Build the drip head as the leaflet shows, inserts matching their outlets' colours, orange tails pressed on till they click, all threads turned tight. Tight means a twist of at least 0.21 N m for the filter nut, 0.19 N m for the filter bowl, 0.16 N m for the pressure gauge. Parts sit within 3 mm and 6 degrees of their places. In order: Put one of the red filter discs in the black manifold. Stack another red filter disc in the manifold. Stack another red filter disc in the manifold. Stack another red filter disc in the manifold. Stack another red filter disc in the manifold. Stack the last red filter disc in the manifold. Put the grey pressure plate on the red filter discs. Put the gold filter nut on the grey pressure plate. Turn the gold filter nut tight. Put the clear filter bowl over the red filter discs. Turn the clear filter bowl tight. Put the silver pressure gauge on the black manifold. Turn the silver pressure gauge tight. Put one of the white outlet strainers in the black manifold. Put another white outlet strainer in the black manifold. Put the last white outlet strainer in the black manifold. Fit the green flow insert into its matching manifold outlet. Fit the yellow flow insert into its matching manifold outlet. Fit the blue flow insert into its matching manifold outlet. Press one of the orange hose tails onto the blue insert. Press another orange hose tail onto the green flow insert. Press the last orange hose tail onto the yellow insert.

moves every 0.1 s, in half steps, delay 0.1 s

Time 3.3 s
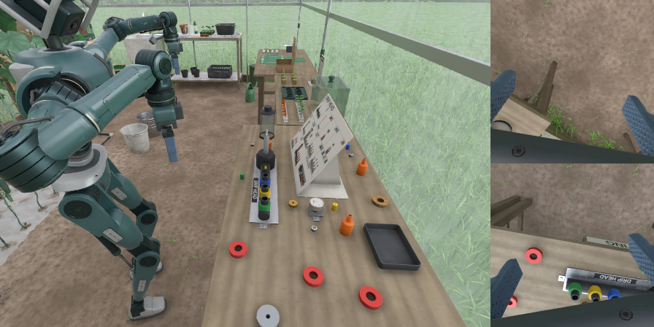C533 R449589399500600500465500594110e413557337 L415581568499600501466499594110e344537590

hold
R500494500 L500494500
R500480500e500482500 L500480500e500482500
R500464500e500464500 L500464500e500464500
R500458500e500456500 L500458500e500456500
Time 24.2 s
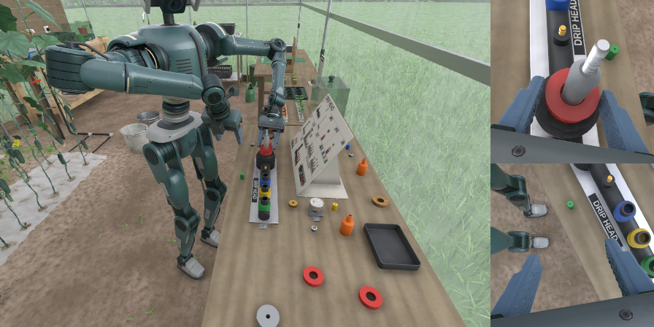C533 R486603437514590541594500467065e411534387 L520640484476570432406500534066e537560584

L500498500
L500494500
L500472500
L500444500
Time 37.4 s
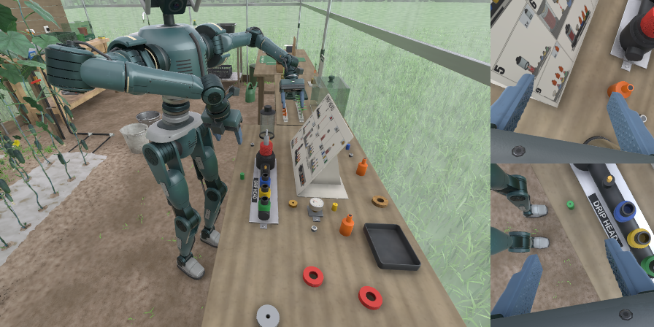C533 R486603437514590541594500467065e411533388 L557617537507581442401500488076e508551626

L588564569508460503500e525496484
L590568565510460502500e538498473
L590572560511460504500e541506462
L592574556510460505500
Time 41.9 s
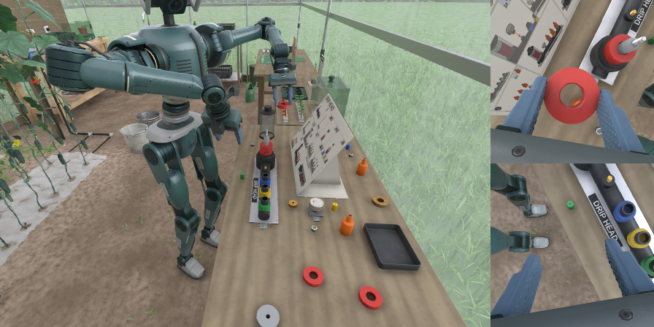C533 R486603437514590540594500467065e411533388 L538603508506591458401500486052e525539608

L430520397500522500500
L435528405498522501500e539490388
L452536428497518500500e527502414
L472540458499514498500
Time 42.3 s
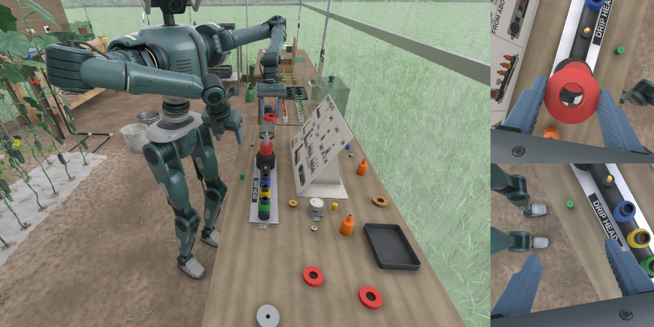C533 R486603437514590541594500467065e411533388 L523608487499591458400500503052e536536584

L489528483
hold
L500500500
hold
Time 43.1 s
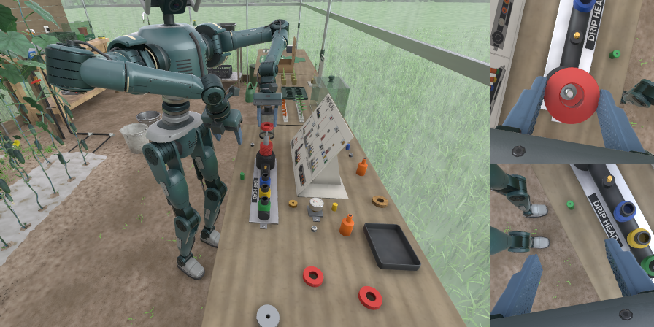C533 R486603437514590541594500467065e411533388 L520618484497591458400500508052e539541576

L501550502
L501554502
L500554500e504522486
L501546502e502520487
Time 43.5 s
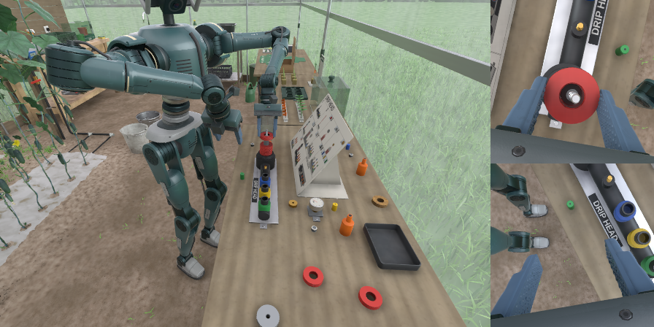C533 R486603437514590541594500467065e411533388 L520629484496591458400499508052e539547573

L502534499
L500518500
hold
hold
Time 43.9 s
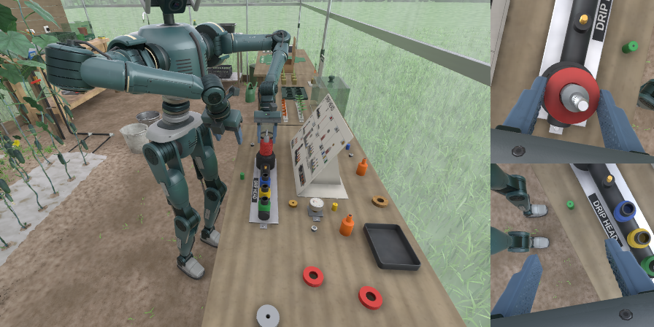C533 R486603437514590541594500467065e411533388 L520634484496591458400499508052e540549572

hold
L502500499500500500514
hold
L500500500
hold
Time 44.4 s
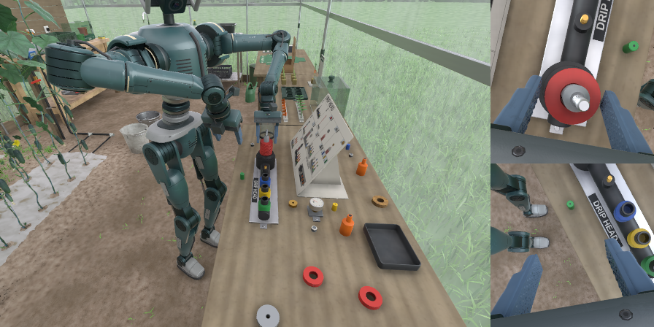C533 R486603437514590541594500467065e411533388 L520634484496591458400499508065e540549572

L500486500
L500460500
L500432500
L498410501e493446519
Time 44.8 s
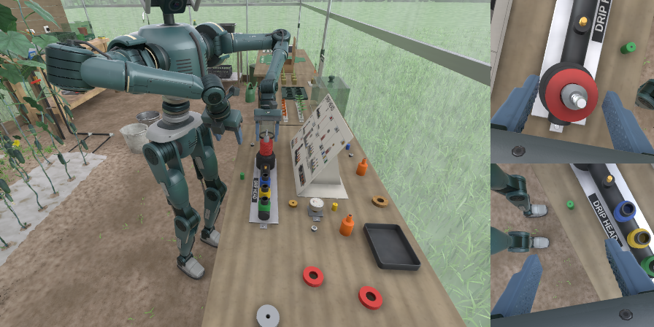C533 R486603437514590541594500467065e411533388 L520630484496591458400499508066e539547573

L497416500
L497442500502500499500
L500476500
L502510499
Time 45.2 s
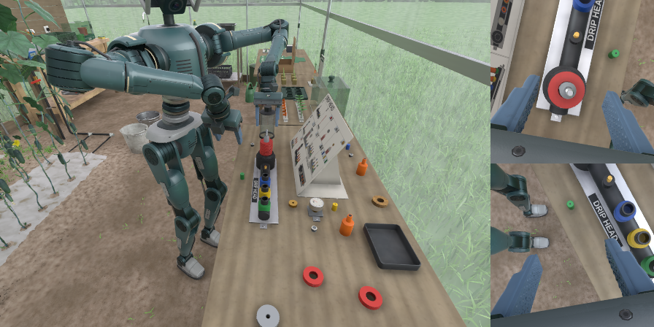C533 R486603437514590541594500467065e411533388 L520613484497591458400500507066e538538577

L502522499
L500514500
hold
hold
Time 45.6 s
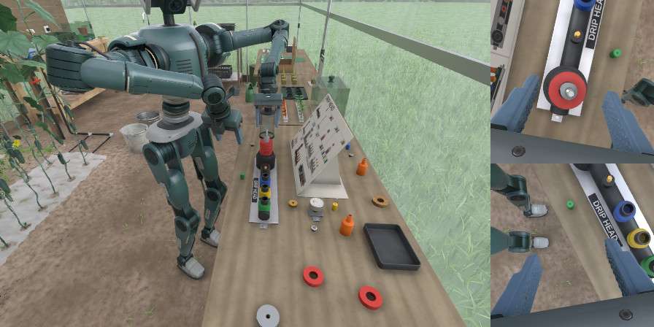C533 R486603437514590541594500467065e411533388 L520616484497591458400500508066e538539576

hold
B500499500
B501497500
B503494500
B504491500
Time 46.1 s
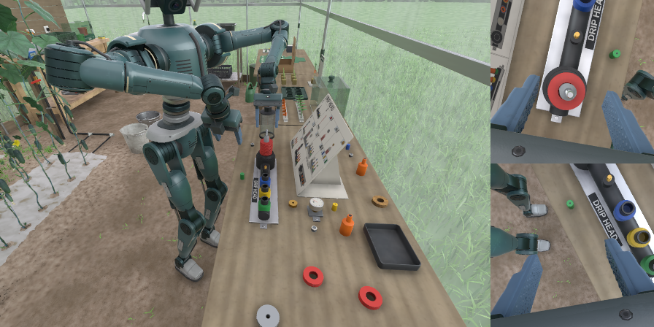C533 R486603436514590540594500467065e411533387 L520616483497591458400500508066e538539576

B505488500
B507486500
B509483500
B509480500
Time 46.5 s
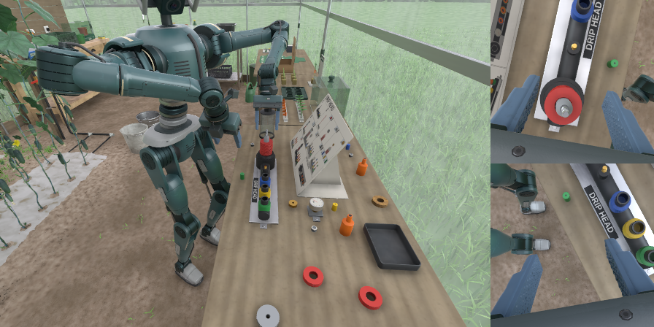C533 R485603429514590540594500467065e410533380 L520615476497591458400500508066e538539568

B510477500
B512475500
B513473500
B513471500
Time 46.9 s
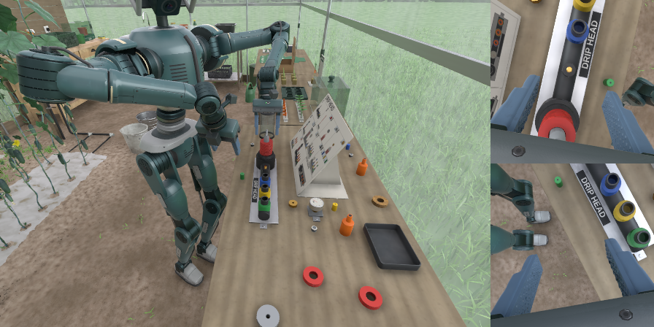C533 R485603417514590541594500467065e410533368 L519616464497591458400500508066e537539556

B514469500
B516467500
B517465500
B517464500
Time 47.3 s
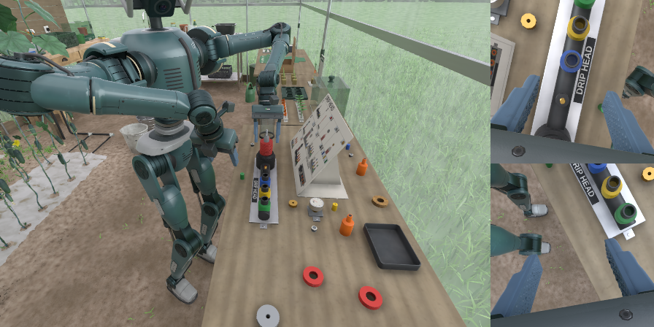C533 R483603404514590540594500467065e409533356 L518615451497591458400500508066e536539545

B517463500
B517462500
B518461499
B518461499
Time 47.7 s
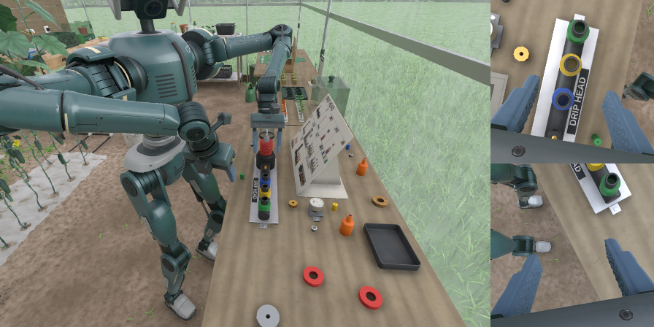C533 R482603383514590541594500467065e407533334 L516616430497591458400500508066e534539522

B518461500
B519460500
B519461500
B518461500
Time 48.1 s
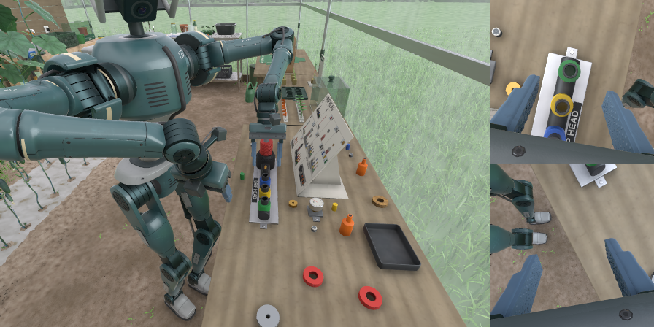C533 R481603366515590541594500467065e406533320 L515616413497591458400500508066e533539508

B518462500
B517462500
B517463500
B516465500
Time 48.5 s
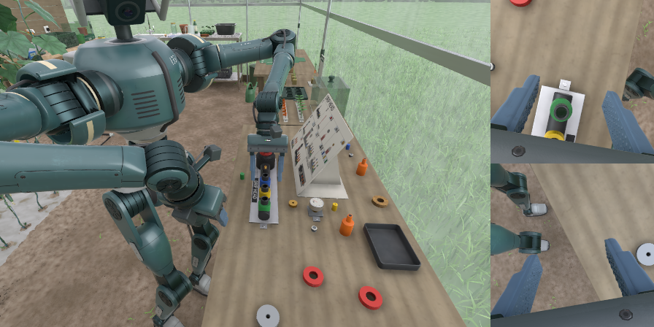C533 R479603346514590541594500467065e404533297 L514616393497591458400500508066e532539485

B516467500
B515468500
B514470500
B513472500
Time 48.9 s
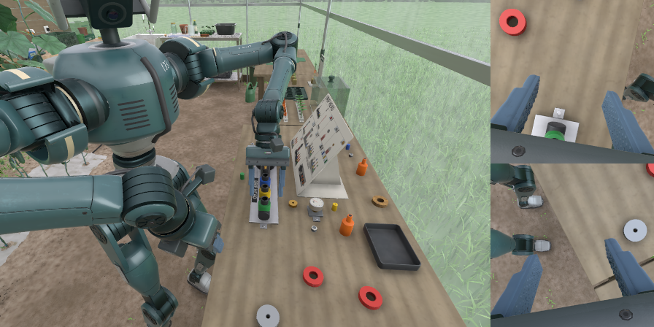C533 R478603332514590541594500467065e403533285 L513616379497591458400500508066e531539473

B512475500
B511477500
B510479500
B508482500
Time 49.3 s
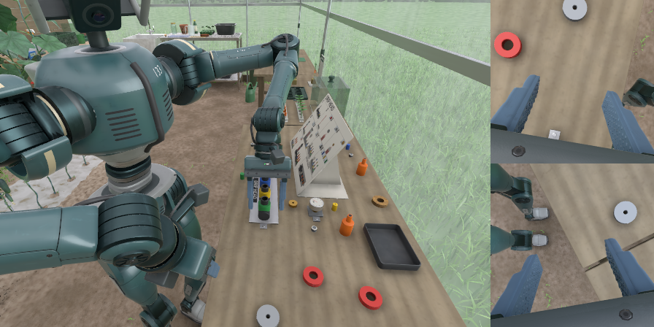C533 R478603320514590541594500467065e403533272 L512616367497591458400500508066e530539460

B507485500
B506488500
B505490500
B503493500
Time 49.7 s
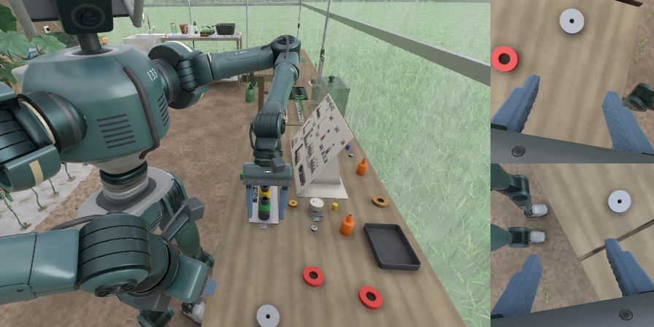C533 R477603313514590541594500467065e402533264 L512616360497591458400500508066e530539452

hold
hold
hold
hold
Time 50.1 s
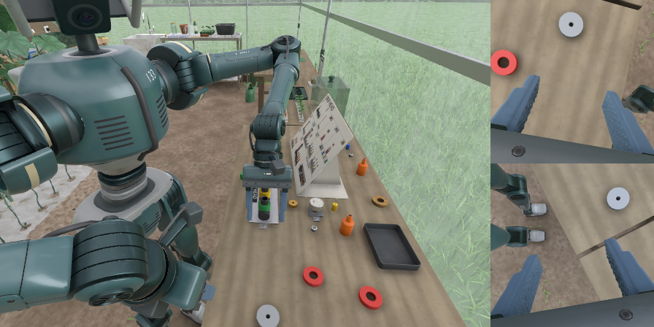C533 R477603312514590540594500467065e402533263 L511616359497591458400500508066e529539451

hold
R500474500 L522512492500500500510
R500450500 L548528485500496500500
R500442500 L574544476496486501500
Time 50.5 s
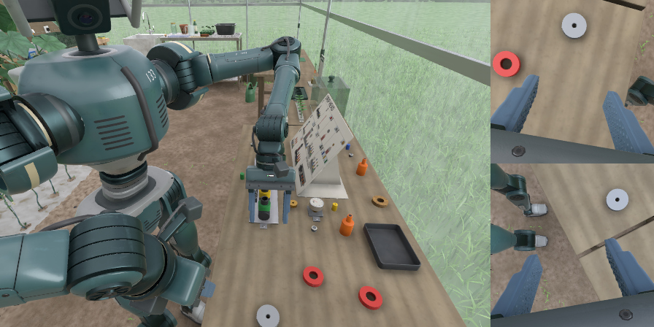C533 R477598312515590540594500467065e401532263 L516618357497591458400500507076e530541450

R500448500 L592552469493474501500
R500468500 L602556466492468499500e506536474
R500488500 L606560465490466498500e506538464
Re500506500 L605562466490466498500e503542461
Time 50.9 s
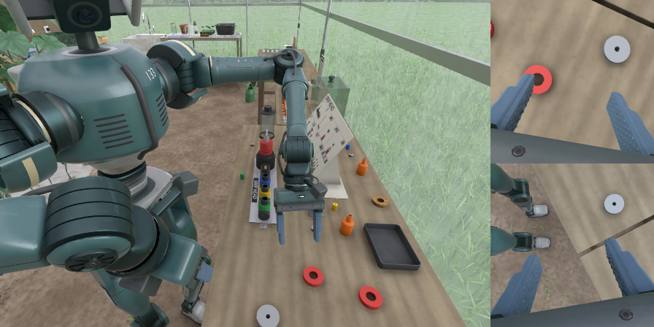C533 R477591312515590540594500467065e399529263 L537630350507588453401500485076e531549444

L606562467492466497500e501548452
L605556466490468495500
L605560466490466495500
L605560469492466497500
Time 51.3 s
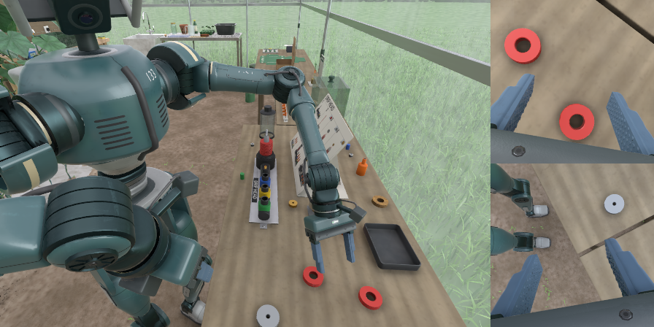C533 R477591312514590540594500467065e399530263 L557642343518585451406500465076e531557436

L600554470492468497500
L581544475493474495500
L558530482493480495500
L532514491496488495500
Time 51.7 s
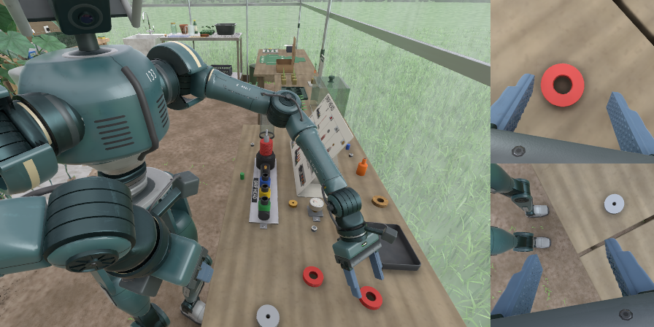C533 R477591312514590540594500467065e399530263 L577654337531582452417499445076e526572420

hold
L503500500
L502500499
hold
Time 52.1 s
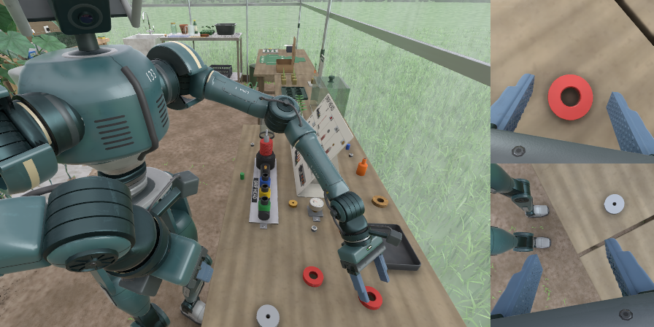C533 R477591312514590540594500467065e399530263 L578654336533581452418500443076e525573419

L499502498
L499516498
L499532496500500500491
L499540496
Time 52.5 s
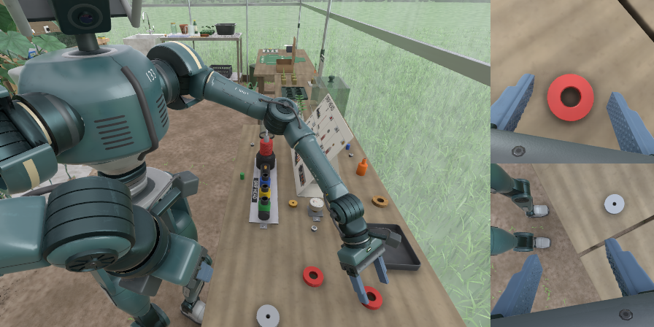C533 R477591312514590540594500467065e399530263 L578657336533581452418500443076e525574418

L499536498
L500522500
hold
L500500500
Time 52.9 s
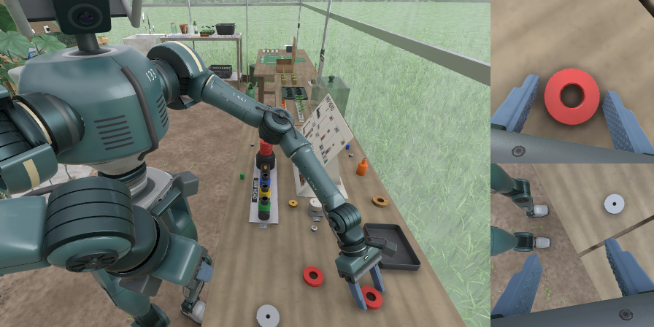C533 R477591312514590540594500467065e399530263 L578663336533581452418500443067e521580415

L499500498500500500482
L500500500
hold
hold
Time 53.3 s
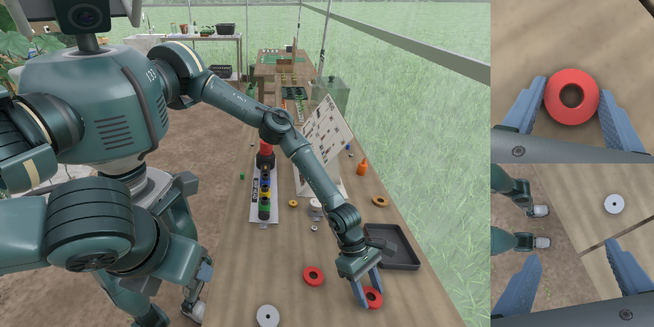C533 R477591312514590540594500467065e399530263 L578663336533581452418500443053e521580415

hold
L500500500500500500493
L500500500500500500504
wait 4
L500474503500502500500
L498446513500504500500
L489432546500508500500
L477434578500512503500
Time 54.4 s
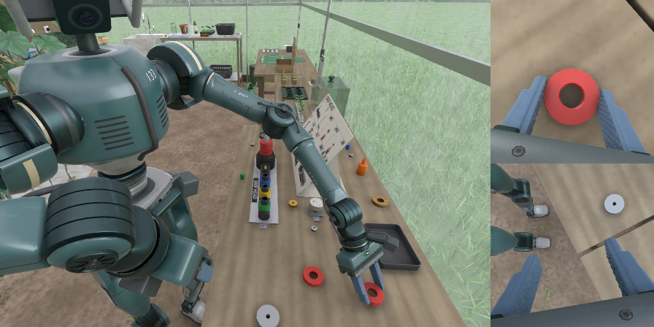C533 R477591312514590541594500467065e399530263 L577655338533581452417501445053e527571424

L472442600500514503500e526434623
L469452608500516500500
R500500500 L467460612500516500500
Re501492502 L464464615501516502500
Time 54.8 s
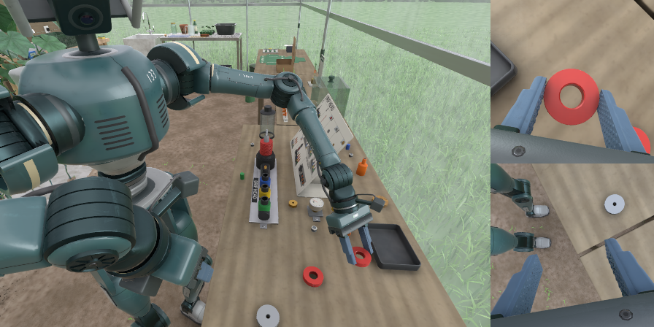C533 R477591312514590541594500467065e399530263 L573645356528581449412500452053e530561444

L464466615501514502500
L464468615500514500500
L465470614500516500500
L465470614500516500500
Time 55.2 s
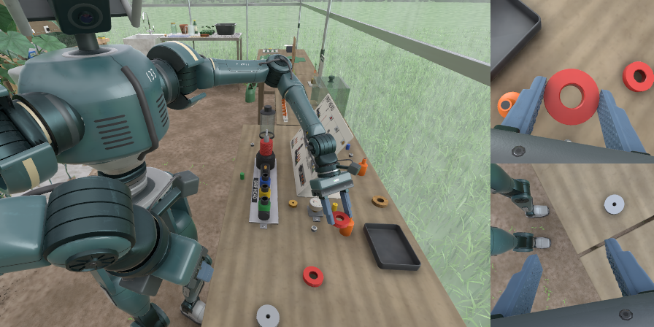C533 R477591312514590541594500467065e399529264 L565637381522581446408500462053e524555470

L464468615501516502500
L462468616501516502500
L463470613498514501500
L459472616498514501500
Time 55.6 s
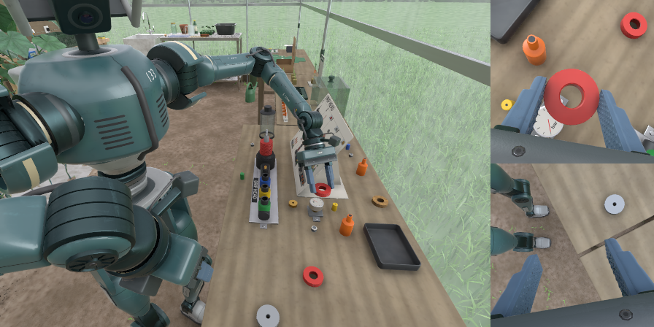C533 R477591312514590541594500467065e399529264 L558630406516582445404500472053e510553492

L458470614500516500500
L455470614500516500500
L453470611500516500500e401504547
L450470611500516500500e403510538
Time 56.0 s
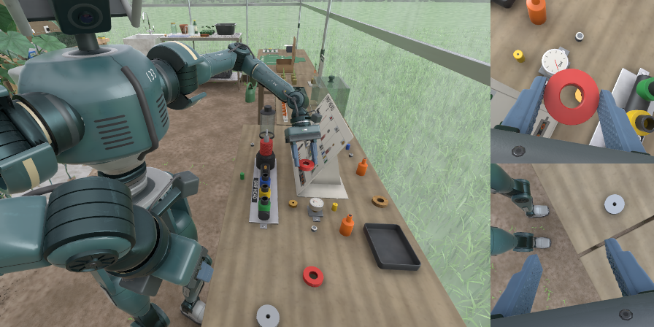C533 R477591312514590541594500467065e399529264 L549623431510581443402500482053e489552507

L446472609500514500500e402512530
L445472608500514500500e410508521
L439472607501516502500e415508514
L438474606501516502500
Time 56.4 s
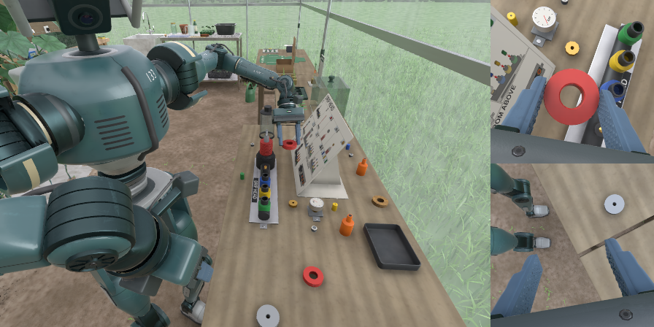C533 R477591312514590541594500467065e399529264 L538617454504581442400500493053e468554515

L435476605500514500500
L440482599500514500500
L453496577500512500500
L467506554500508500500e477504498
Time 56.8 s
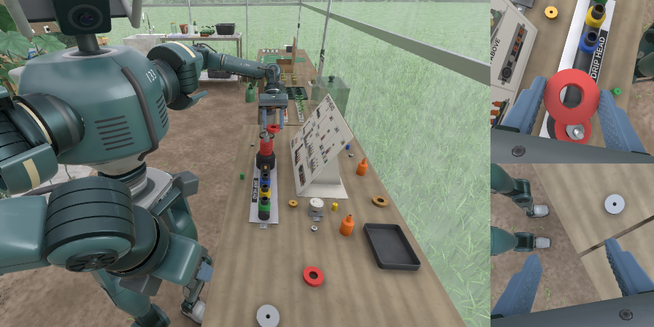C533 R477591312514590541594500467065e399530264 L523612478497582442400500504053e450554516

L482508528
L495504510501502502500
hold
hold
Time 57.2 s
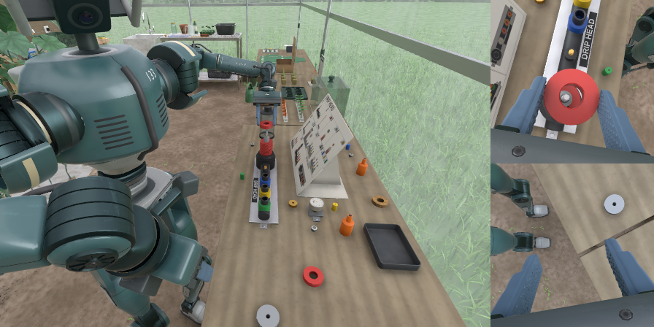C533 R477591312514590540594500467065e399529264 L520613483495582442400499507053e448554516

hold
hold
L501516502499500498500
L504534502
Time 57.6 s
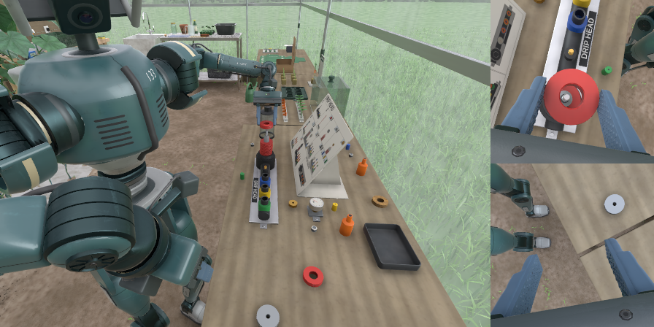C533 R477591312514590540594500467065e399529264 L520614483496582442400500507053e449554516

L506542500
L503544500502500499500
L500544500
L500542500
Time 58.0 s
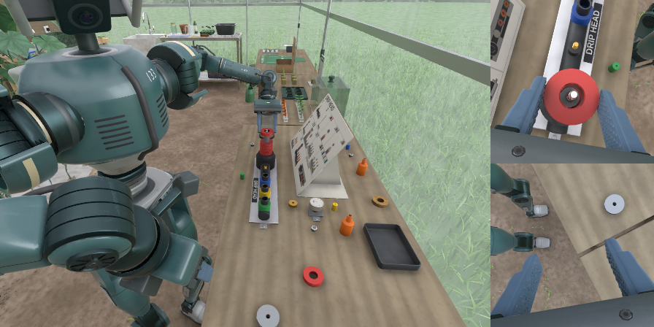C533 R477591312514590540594500467065e399529264 L521624484496582442400500507053e451556516

L500536500e507514499
L500528500
L500514500
hold
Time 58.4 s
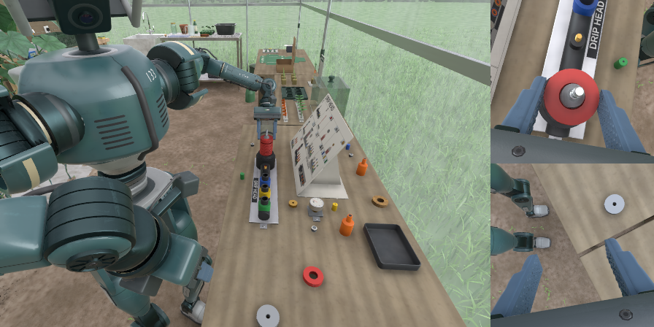C533 R477591312514590540594500467065e399529264 L521630483496582443400500508053e452558516

hold
L500500500500500500513
hold
hold
hold
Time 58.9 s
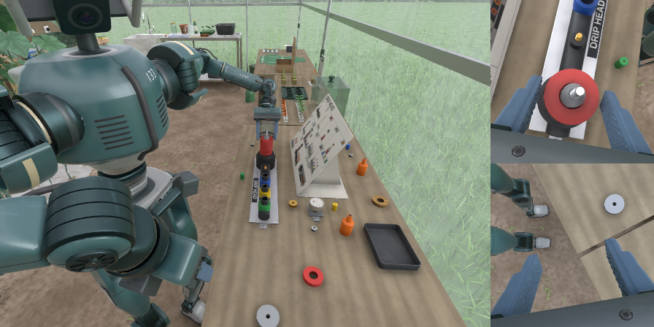C533 R477591312514590540594500467065e399529264 L521630483496582443400500507066e452558516

L500496500
L500474500
L498448501
L498434501
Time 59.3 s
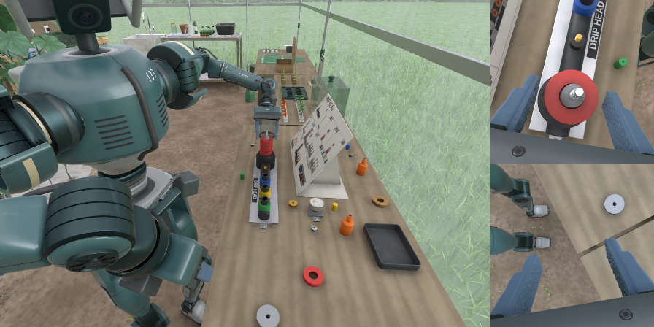C533 R477591312514590540594500467065e399529264 L521626484496582443400500507066e451556516

L500434494
L505454475e497500500
L510478450498500501510
L516498420500500500500
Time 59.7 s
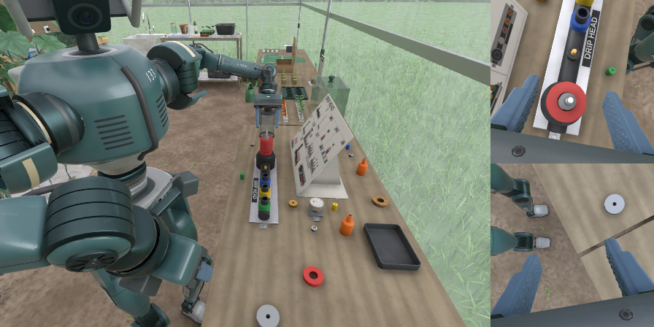C533 R477591312514590540594500467065e399529264 L521614480496582443400500507066e450555516

L520512397503502500500
L522520384503502500500
L522524384503502500500
L522526387504502499500e579500491
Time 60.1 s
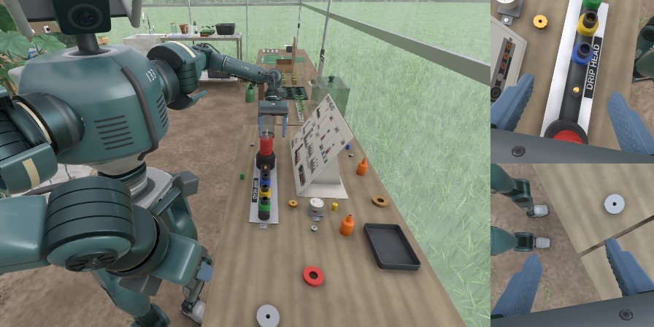C533 R477591312514590540594500467065e399529264 L526617457495583444400500508076e462553516

L523530388504502499500e591502483
L523532388504502499500
L522536390504502499500
L520540388504504499500
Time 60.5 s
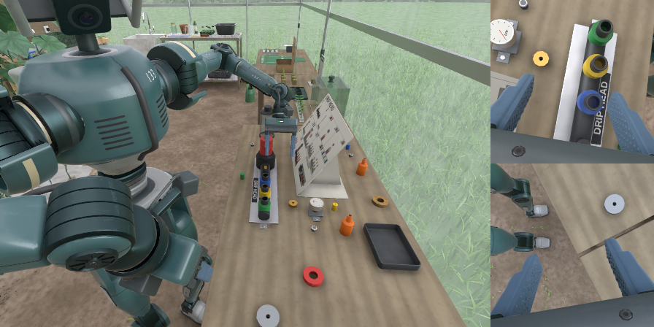C533 R477591312514590540594500467065e399529264 L530624433495585447401500511076e484553510

L523542388504502499500
L523542391504502499500
L521542392504502499500
L523542391504502499500e597508404
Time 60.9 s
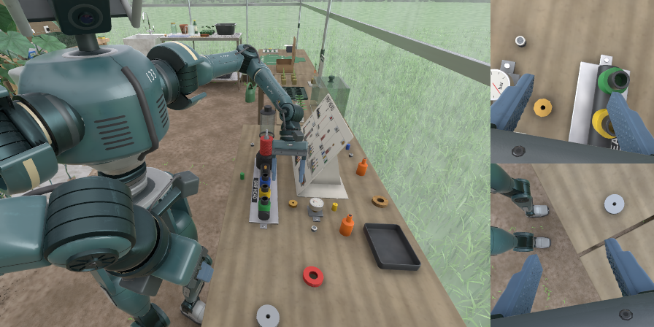C533 R477591312514590540594500467065e399529264 L534633409493586450401500513076e508554494

L524540393504502499500
L523538391504502499500
L521540392504502499500
L523540391504502499500
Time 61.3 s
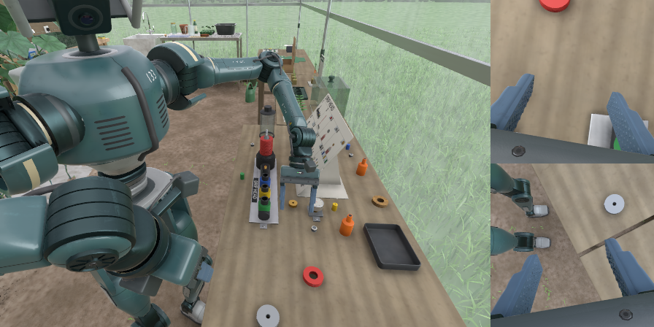C533 R477591312514590540594500467065e399530264 L538642385492588453401499515076e524557471

L524542390504502499500
L524540393506502498500
L522538397506502498500
L517530418
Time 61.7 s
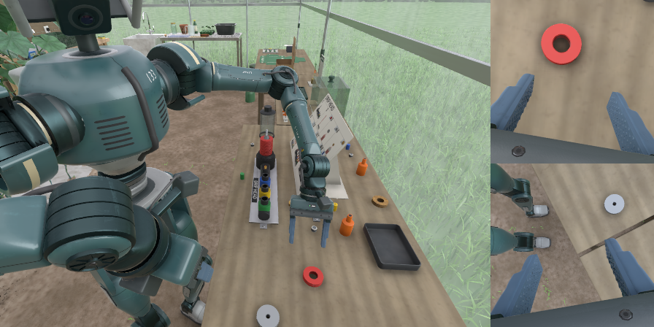C533 R477591312514590540594500467065e399530264 L542650364492590456401500517076e529562451

L512522443
L509512471
L505502493500500500500
hold
